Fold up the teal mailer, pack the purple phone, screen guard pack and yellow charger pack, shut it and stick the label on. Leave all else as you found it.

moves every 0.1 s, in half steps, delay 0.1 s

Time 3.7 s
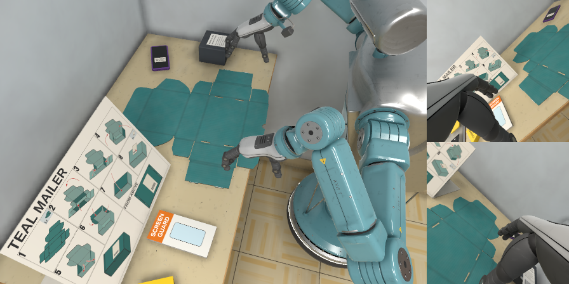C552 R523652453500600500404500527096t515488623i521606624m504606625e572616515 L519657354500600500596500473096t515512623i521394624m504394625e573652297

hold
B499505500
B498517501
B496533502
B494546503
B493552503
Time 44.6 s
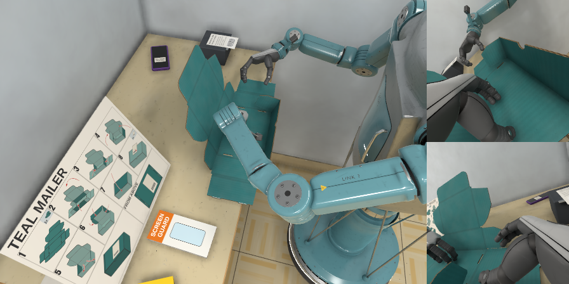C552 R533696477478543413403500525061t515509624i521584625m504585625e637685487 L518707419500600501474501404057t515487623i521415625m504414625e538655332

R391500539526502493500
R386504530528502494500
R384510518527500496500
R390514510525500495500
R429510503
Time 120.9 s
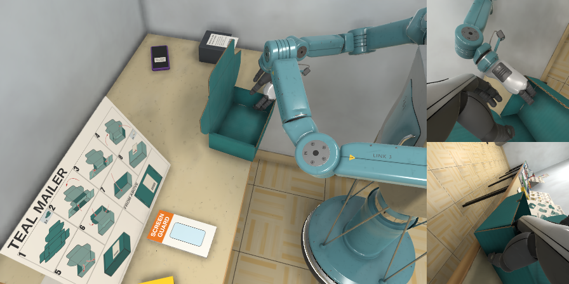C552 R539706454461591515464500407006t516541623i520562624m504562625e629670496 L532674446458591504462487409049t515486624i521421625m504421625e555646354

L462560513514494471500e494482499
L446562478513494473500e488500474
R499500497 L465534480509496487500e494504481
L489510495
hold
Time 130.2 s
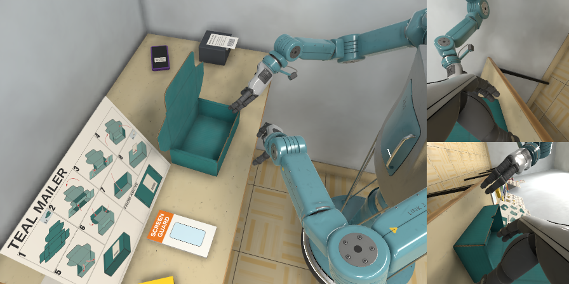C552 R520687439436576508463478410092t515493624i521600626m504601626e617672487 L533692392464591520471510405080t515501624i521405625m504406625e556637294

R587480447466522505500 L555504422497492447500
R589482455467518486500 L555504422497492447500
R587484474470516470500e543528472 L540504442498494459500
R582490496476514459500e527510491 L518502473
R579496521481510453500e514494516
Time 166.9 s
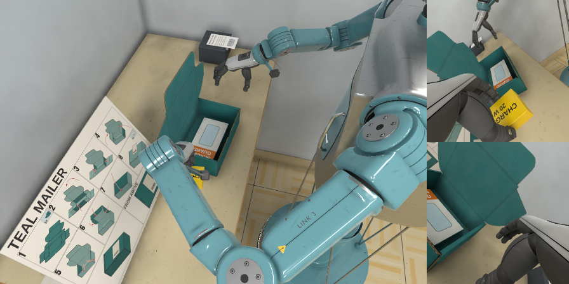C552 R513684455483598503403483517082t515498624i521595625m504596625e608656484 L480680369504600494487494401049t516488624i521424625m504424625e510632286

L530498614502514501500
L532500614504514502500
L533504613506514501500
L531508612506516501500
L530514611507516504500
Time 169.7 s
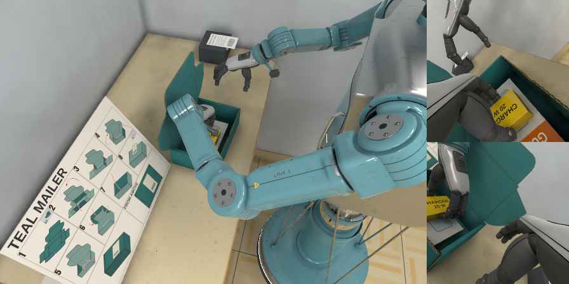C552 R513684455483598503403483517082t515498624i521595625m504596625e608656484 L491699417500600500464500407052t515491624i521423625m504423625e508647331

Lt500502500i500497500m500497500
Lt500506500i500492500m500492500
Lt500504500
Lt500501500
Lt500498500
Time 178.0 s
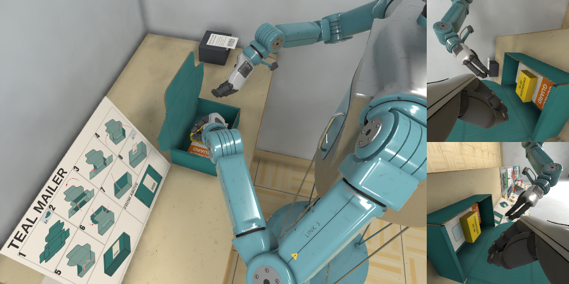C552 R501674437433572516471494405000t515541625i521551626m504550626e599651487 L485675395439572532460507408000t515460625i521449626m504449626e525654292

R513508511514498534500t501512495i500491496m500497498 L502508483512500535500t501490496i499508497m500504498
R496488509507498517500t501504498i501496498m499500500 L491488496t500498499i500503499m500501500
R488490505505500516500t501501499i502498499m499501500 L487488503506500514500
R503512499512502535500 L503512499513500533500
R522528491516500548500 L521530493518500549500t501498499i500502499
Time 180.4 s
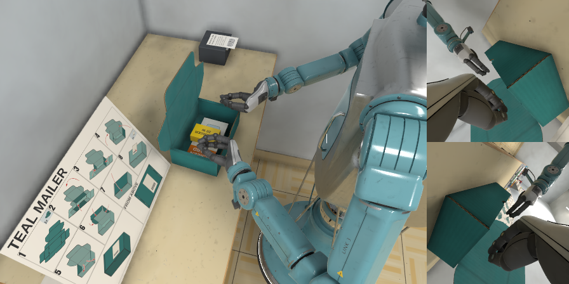C552 R506683437404509526474499404000t515541624i522551625m504549625e625664473 L489682391410509543457500410000t515459624i521449625m504451625e555664287

R465466512513506455500t500487501i500514502m500514502 L515450510467492468500t500513501i501485502m500483502e471500508
R466452523512504441500t500480501i501520501m500517501e406458558 L504440502459496457500t500518501i501482501m500480501
R474448534506502434500i499517499m500518500 L481442488458502450500t500516501i500482500m500485500
R481448542501494431500 L454450475460510446500m500490499
R484450550496488431500i499504499 L437458469463518444500e356412511
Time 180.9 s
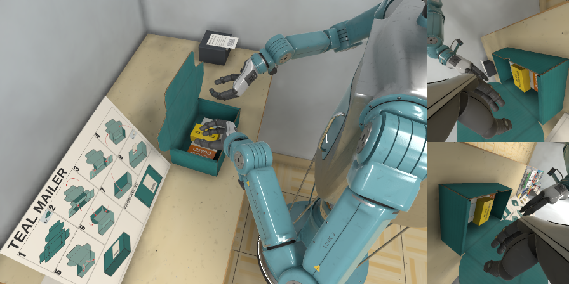C552 R499673443418548531475519405031t515523625i522570626m504568626e607656484 L488671390419549532456487411030t515476625i522431626m504431626e540660288

R485458557491482433500 L425468467465522445500m500497500e381416523
R483466556486476435500e413426513 L421474470470528445500e403430543
R478476554484472443500 L420482476474530449500e417446564
R472488547484470447500 L426490483477532453500
R472498538486472457500 L440498490481530462500
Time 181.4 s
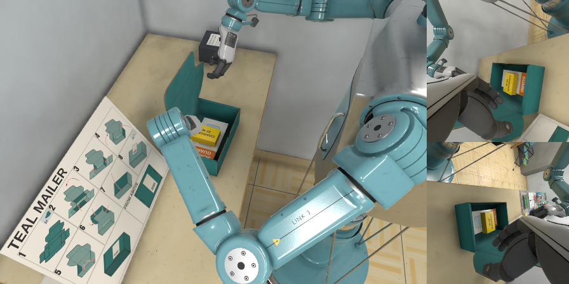C552 R496666456452587511506515401036t515521625i521572625m504573626e583635492 L471666382460588526431490428036t515479625i521428626m504427625e510641297

R477502524488478470500 L460502496487524473500
R482506518493484479500 L472506497488516483500
R483508516496486482500 L476508499489514486500
R480510517496486482500 L475508501489516486500
R482510513496486482500 L475508501489514486500
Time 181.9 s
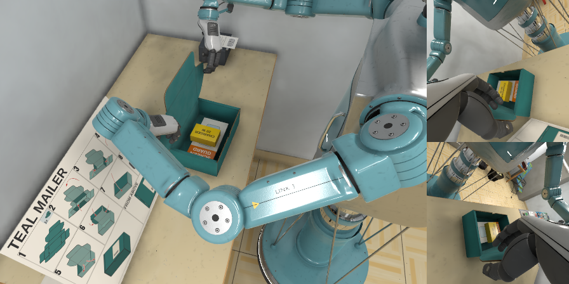C552 R491667462475597495527502404036t515521625i521572625m504573626e564625482 L462668381485597521417499444036t515479625i521428626m504427625e500633315

L485504499493508492500
R498502504500498496500
hold
hold
hold
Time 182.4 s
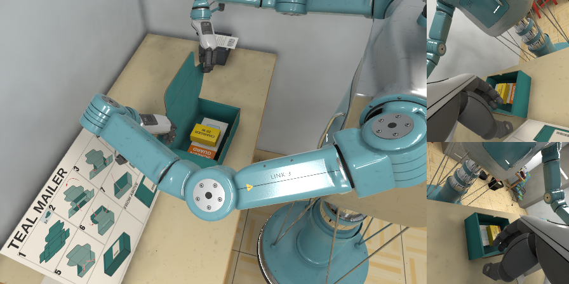C552 R490668463482598492532498405036t515521625i521572625m504573626e554618473 L460668381491598518414501449036t515479625i521428626m504427625e497629323

hold
hold
R496500491 L503500513
R490502479 L507502526
R485502463 L513502540
R484500456500502500500 L518500545500498500500
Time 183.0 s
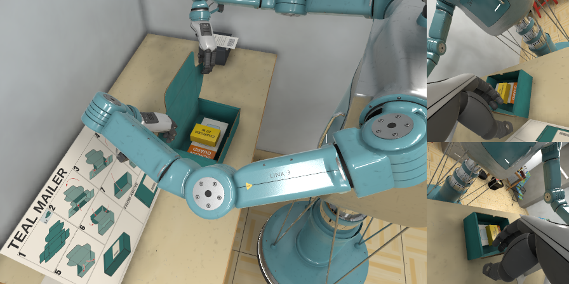C552 R489668461482598492532498405036t515521625i521572625m504573626e554618472 L460668384491598518414501449036t515479625i521428626m504427625e497629324

R493500465498512504500 L516500530504488500500
R503500481495526506500 L514500512509474500500
R511500492492538507500 L513498500510462498500
R513498493488544505500 L514496498511458496500
R513498493487544504500e564542547 L514498498513456496500
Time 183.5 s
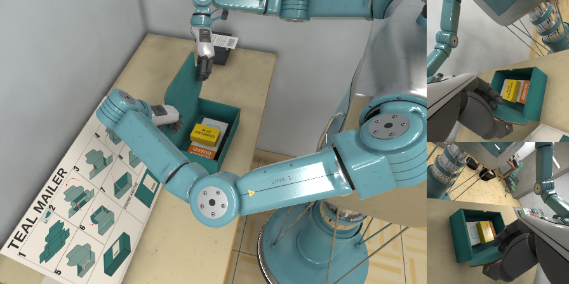C552 R488669454477597493516496401036t515521625i521572625m504573626e560626477 L464668390488597520424504435036t515479625i521428626m504427625e499634321

R513496493487544504500 L514498498513454496500
R511496492486546506500t501500500 L514498498513454496500t501500500
R510496489486546506500m499498499 L513498500513454496500
R510498489487546504500 L514498503513454496500t503500500
R507498490488546505500t502501499 L513498504513454497500t503500499m499501499e530518457
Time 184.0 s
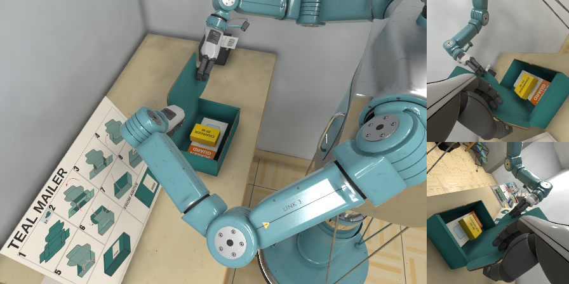C552 R490668451470595493475485404037t514520625i521572625m504574626e577636487 L468668390482595525456515411037t513479625i521428626m505427626e507643306

R508498488488542505500t503502499 L513498504513458497500t503499499
R508498488490538506500m500498499 L515500505511464496500
R507500486490536506500 L515500505510466498500t503499500
R506500487490532506500t503502500 L513500506509468500500
R505500489494520504500 L509500504507478499500m500500501
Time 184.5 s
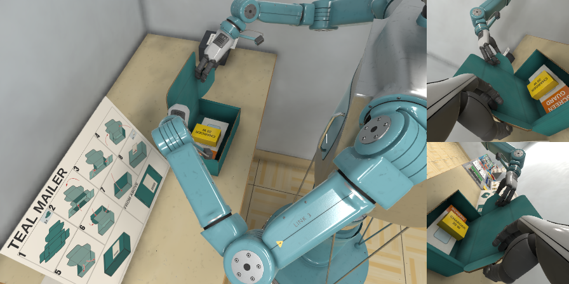C552 R492667448463593497444475421036t514521624i521572625m504572625e588642490 L471667391475593526491525404036t514479624i521428626m504428625e515648298

R503500495t503502500 L504500502m500499501
Rm500501501 Lt504499500
hold
R501502498502498501500t502500501i500497500m500499501 L502500501499502502500t502501501i500504500m500502501
R502504487510486503500t501499500i500495500m500495500 L508504506494514508500t500501500i500506500m500505500
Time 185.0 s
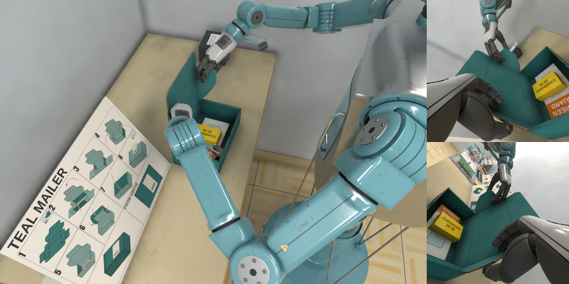C552 R493667447462592497437472427036t515521624i521572625m504571625e590644490 L472667392473592527500528404036t515479624i521428626m504429625e517650297

R504506478519474503500t500499500i500495500 L518506513488526514500m500505500
R504508473523468503500t500501500i500495500m500495500 L521508517485532517500t500499500i500506500m500506500
R507508472523468503500t500502500i500495500m500495500 L522508518484532519500t501498500i500506500m500505500
R507508472522468504500t501502500i500494500m500495500 L524508519484532519500t501498500i500506500m500505500
R506506474522470504500i500494500m500495500 L523506516487530518500i500506500m500506500
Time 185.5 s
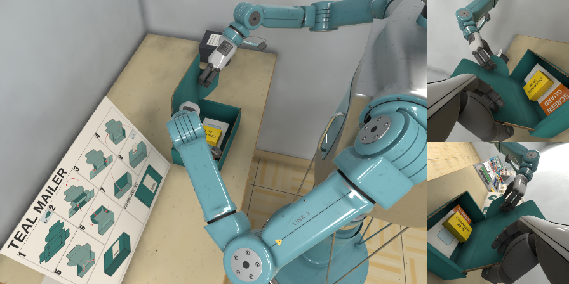C552 R494669443459591504455483412034t514516625i521565626m504565625e586642489 L476669395467591524477517404033t514484625i521436626m504436626e514648299

R502504483514480503500i500494500m500495500 L514504512493520510500i500506500m500506500
R500502491i500494500m500495500 Li500506500m500506500
Ri500494500m500495500 Li500506500m500506500
Ri500494500m500495500 Li500507500m500506500
Ri500494500m500495500 Lt501490499i500505498m500502499
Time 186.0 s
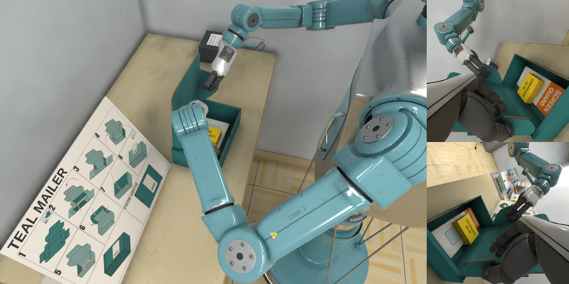C552 R494669439456590507469492405027t514515625i521556626m504557625e584641488 L479669397462590523462508408025t514485625i521445626m504445626e512647302

Rm500495500 L500502500500500500500t502474495i499513494m500505496
Rt501513498i499494497m500498498 Lt504461488i498519489m500509494
Rt502529494i498486493m500495496 Lt504462485i498518489m500510494
Rt504541487i498479488m500491494 Lt503468486i498517491m501510496
Rt504537486i499482489 Li498520489m501507498
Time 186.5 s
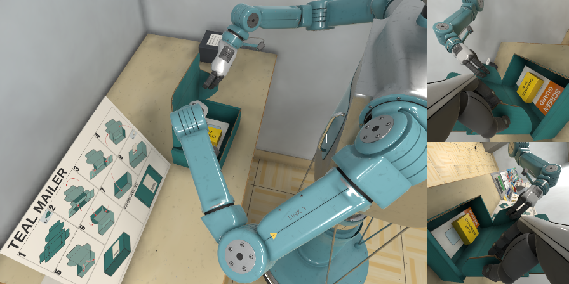C552 R494669439457590507469492405010t515523624i520545623m504551623e584641488 L478670397462590523462508408000t516468622i520455622m504455620e512647302

Rt503532486i499481489m501491496 Lt503469487i497522489m502508498
Ri498478487m501493498 Lt504467485i497523487m502508497
R505502494504500513500t503532486i497477487 L504506500504500513500i497522487
R513510488514500534500i497477486m501494498 L512516499513500533500
R519514485518500545500t503534485 L519520498516500544500
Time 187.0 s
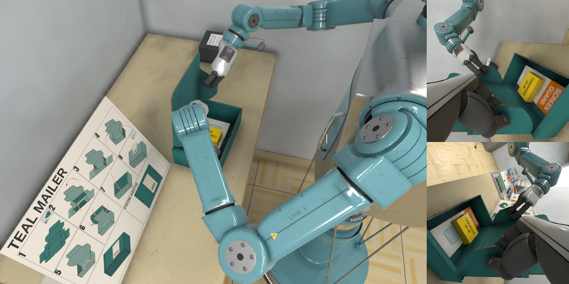C552 R495670439454588508469492405000t517531623i520543623m504543621e585641489 L479669397459588524461508408000t516469623i520457623m504457622e513647301

R518516487514500543500 L520522496517500542500
R516516490513498540500 L516522495514500538500
R516516490513498540500 L516520495514500538500
R521518490516498544500 L521524495516500544500
R523526489519500552500 L523532494519500552500
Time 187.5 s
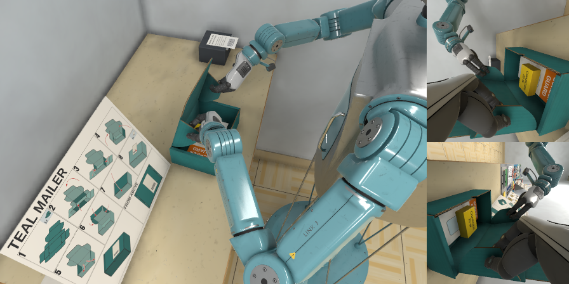C552 R498673437425564519471495404000t517530623i520542623m505542622e600650488 L483673396431564534459505409000t516469623i520457623m504458622e525653291

R524532487520500555500 L524536492520502555500
R524534487519498552500 L524538492519502552500
R521534490517498547500 L521538493517500547500
R518534491514500543500 L519540494515500541500t502465484m501507495
R513526491512500530500 L515530496510500530500
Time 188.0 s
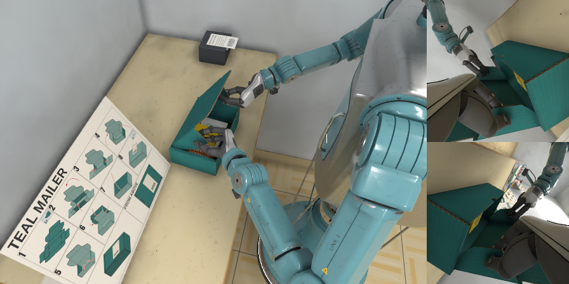C552 R503680435406523526473498404000t518530623i520543623m505542622e619662477 L488680394412523542457502410000t517469623i520457623m504458622e548663287

R507512495 L510516498
R501502498502500505500t500534484m500495496 L502504501502500505500
hold
hold
Rt500533486i497479487
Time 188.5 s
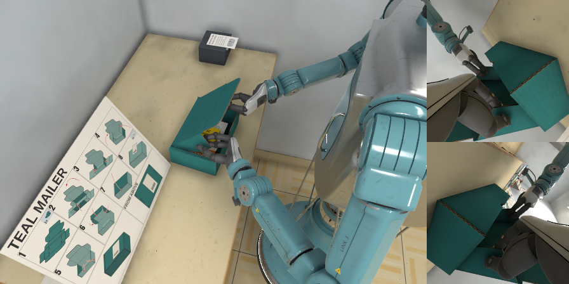C552 R505683435404509527473499404000t518530623i520542623m505542621e624666471 L489683393410509543457501410000t516469623i520457623m505458622e555665289

Rt500517495i499490495m500497499 L498502499
R500496500t500499500i500501500m499500500 L497502496
Rm500501500 L496502496m501508494
Rt500499500i500501501m500502500 L496502496500502500500
R501498503t499499500i500502501m500503500 L496502496
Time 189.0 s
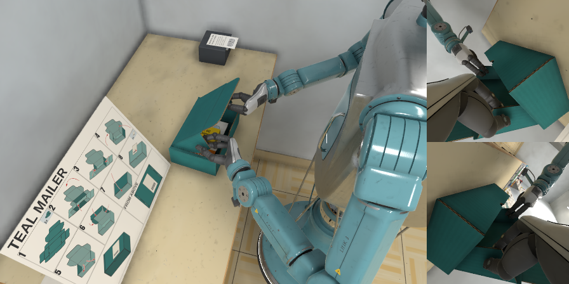C552 R505682435404509527473499404001t518527624i520544623m505543622e624666471 L489683393410509543457501410000t516469623i520458623m504457623e555665288

R504498502t499498499i500503500m500504500
R520498496t498494500i501514501m500514502 L496500498
R534498490t497490500i501522502m500520503
R545500487t497491500i501521501m499516502
R545500491497498496500t498495500i500514500m499513502
